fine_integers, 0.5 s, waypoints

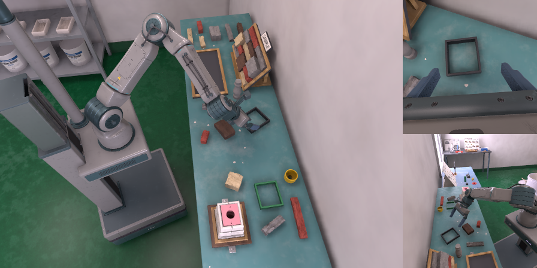R 591 -202 107, 63 11 -77, 17 -98 0, 110. Base. Camera 192 -749 1019, 18 51 -84, 92 -39 -4
59095,-20196,10694,-28908,-2543,-10511,10986,0,0,0

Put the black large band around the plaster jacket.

61010,-17753,7694,-28498,-3014,-10982,10986,18,0,0
